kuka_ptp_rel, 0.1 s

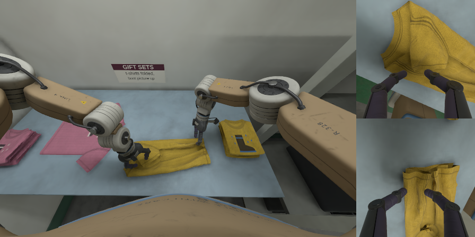R joints 82 -5 -114 45 -72 24 -40, 400 -99 45, -24 8 -97, -97 -6 24, 37, tips 0 -27 146, 0 26 147. L joints 94 22 -124 124 -56 -16 -48, 273 174 65, 2 -8 -100, 59 -80 7, 36, tips 0 27 146, 0 -26 146. Torso joints 558. Base. Head 0 52. Camera 95 1 620, 61 0 -79, 0 -100 0

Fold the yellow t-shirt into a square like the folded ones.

R: PTP_REL {A1 -0.56, A2 -2.13, A3 -4.27, A4 -3.57, A5 1.32, A6 4.33, A7 -0.13}
R: GRIP(37.3)
L: PTP_REL {A1 0.88, A2 0.33, A3 0.39, A4 0.72, A5 -0.38, A6 0.63, A7 -0.20}
L: GRIP(36.1)
